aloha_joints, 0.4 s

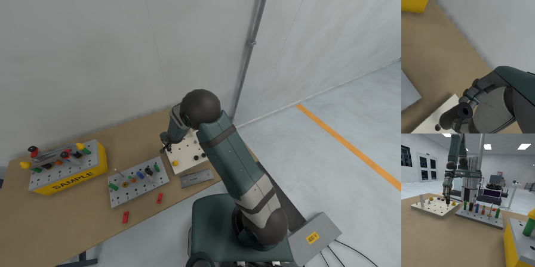R joints -40 46 109 -13 0, 486 375 132, 0 0 -100, 77 64 0, 22, tips 15 27 124, 24 64 126, 7 64 125. Torso joints 776. Base. Head 0 54. Camera 14 173 898, 59 0 -81, 0 -100 0
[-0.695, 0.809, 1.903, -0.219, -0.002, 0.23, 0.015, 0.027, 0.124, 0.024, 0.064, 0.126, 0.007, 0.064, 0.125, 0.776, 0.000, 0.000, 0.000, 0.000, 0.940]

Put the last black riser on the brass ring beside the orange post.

[-0.836, 0.732, 1.901, -0.143, -0.001, 0.07, 0.017, 0.048, 0.117, 0.022, 0.052, 0.122, 0.006, 0.055, 0.121, 0.776, 0.000, 0.000, 0.000, 0.000, 0.940]
